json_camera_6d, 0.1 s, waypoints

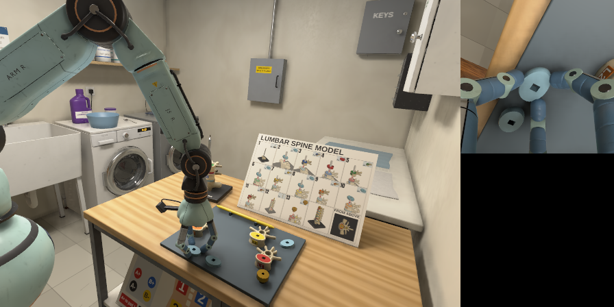R -98 256 669, -7 95 30, 55 -21 81, 31, tips 0 -24 146, 19 12 145, -19 12 145. Base. Camera 1314, 6 -95 -30
{"arm": {"position": [-0.098, 0.256, 0.669], "rotation": [-0.834, -0.216, 0.508, 0.548, -0.215, 0.808], "gripper": 0.031, "thumb": [0.000, -0.024, 0.146], "index": [0.019, 0.012, 0.145], "middle": [-0.019, 0.012, 0.145]}, "base": [0.000, 0.000, 0.000]}

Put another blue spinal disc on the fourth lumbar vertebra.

{"arm": {"position": [-0.094, 0.191, 0.680], "rotation": [-0.833, -0.216, 0.510, 0.550, -0.218, 0.807], "gripper": 0.016, "thumb": [0.000, -0.017, 0.143], "index": [0.013, 0.006, 0.142], "middle": [-0.012, 0.007, 0.142]}, "base": [-0.001, 0.000, 0.000]}
